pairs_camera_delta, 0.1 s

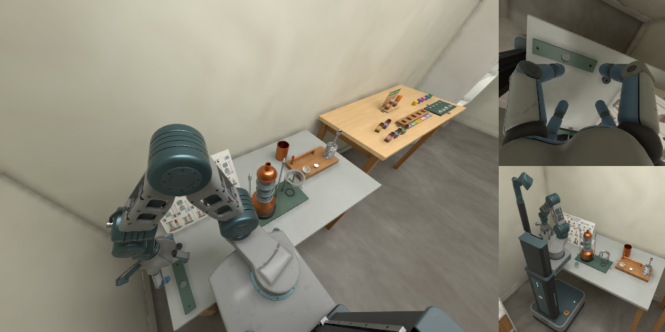R -292 352 611, 1 66 75, -10 -75 65, 87, tips 0 -53 158, 53 0 157, 0 53 157, -53 0 157. Base. Camera 838, 0 -67 -75

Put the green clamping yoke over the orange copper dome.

position x=+10 y=+52 z=+2 rotation rx=-0.5 ry=+6.3 rz=+7.8 grip=+1 thumb thumb_x=+0 thumb_y=-1 thumb_z=+0 index index_x=-1 index_y=+0 index_z=+0 middle middle_x=+0 middle_y=-1 middle_z=+0 ring ring_x=+1 ring_y=+0 ring_z=+0 | base forward=+0 left=+0 turn_left=+0.0
